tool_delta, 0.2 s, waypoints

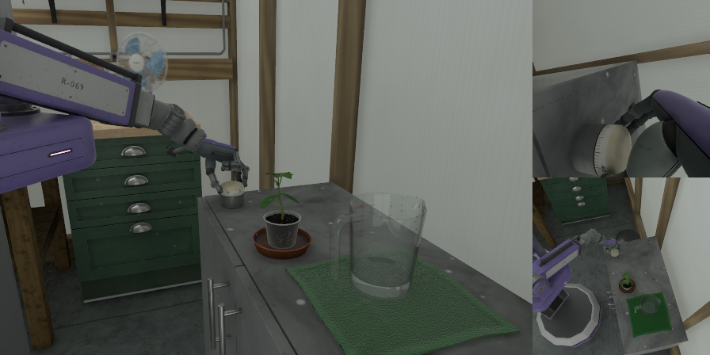R -88 331 988, 36 80 -49, 81 -1 58, 55, tips 12 10 123, 24 79 123, 6 80 122, -8 29 72, -17 31 63. Camera 1183, 0 30 95, 100 0 0

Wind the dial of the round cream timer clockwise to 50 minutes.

R502501505519500524485t507533492i499481497m500485496r500499496l501499496
